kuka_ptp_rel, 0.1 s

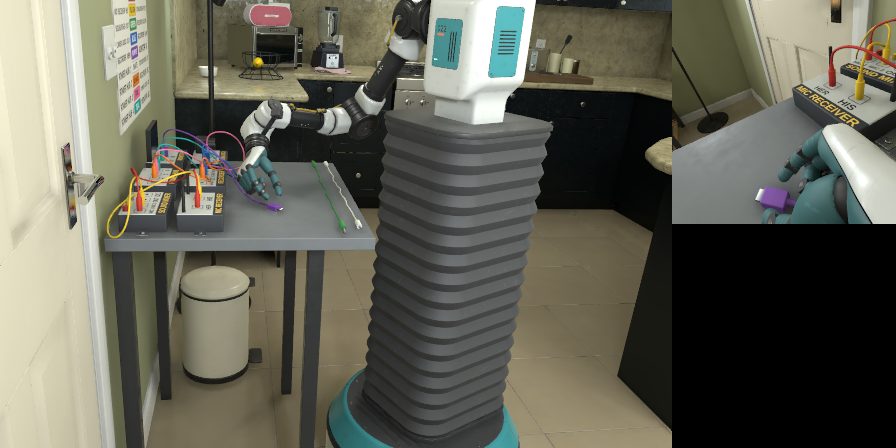R joints 1 32 101 81 -69 -1, 412 -205 888, -23 69 -68, 95 31 0, 17, tips 15 24 124, 15 69 126, 7 43 74, -10 41 66, -21 39 59. Torso joints 415. Base. Camera 1111 1053 1338, -55 -76 -34, -82 56 6

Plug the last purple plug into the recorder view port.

PTP_REL {A1 0.51, A2 -1.26, A3 -1.07, A4 -0.92, A5 -0.39, A6 -0.74}
GRIP(16.7)
